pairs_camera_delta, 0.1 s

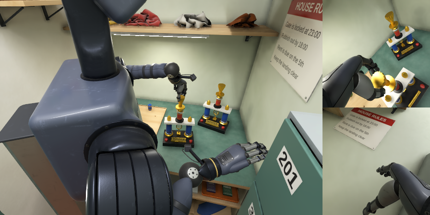R 298 175 571, 82 32 48, 51 -79 -35, 96, tips 15 -12 123, 21 106 124, 4 106 125, -13 107 122, -28 104 102. L 114 -62 958, 1 83 55, -46 50 -74, 47, tips 16 -16 125, 24 -78 126, 6 -78 126, -10 -41 66, -22 -39 60. Base. Camera 1602, -1 -83 -55

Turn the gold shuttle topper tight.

R: position x=+0 y=+0 z=+0 thumb thumb_x=+0 thumb_y=+0 thumb_z=+0 index index_x=+0 index_y=+0 index_z=+0 middle middle_x=+0 middle_y=+0 middle_z=+0 ring ring_x=+0 ring_y=+0 ring_z=+0 little little_x=+0 little_y=+0 little_z=+0 | L: position x=+0 y=+1 z=-1 rotation rx=+0.0 ry=+0.8 rz=+0.6 grip=-8 thumb thumb_x=-1 thumb_y=-5 thumb_z=-1 index index_x=+0 index_y=+2 index_z=-1 middle middle_x=+0 middle_y=+3 middle_z=-1 ring ring_x=+0 ring_y=+0 ring_z=+0 little little_x=+0 little_y=-1 little_z=+0 | base forward=+0 left=+0 turn_left=+0.0
